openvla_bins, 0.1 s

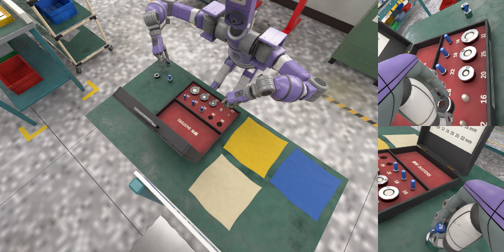R -129 -390 1067, 38 47 80, -16 88 -44, 6, tips 15 35 124, 24 56 126, 6 57 125, -10 43 56. L 219 -107 944, 1 45 89, 99 13 -8, 23, tips 16 -27 124, 24 -65 126, 6 -65 125, -10 -43 55. Base. Camera 919, -1 -45 -89

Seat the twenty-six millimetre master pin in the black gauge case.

128 128 128 128 128 128 0 128 128 128 128 128 128 128 128 128 128 128 128 129 132 134 128 125 122 20 128 128 128 128 128 128 128 128 128 128 128 128 128 128 128
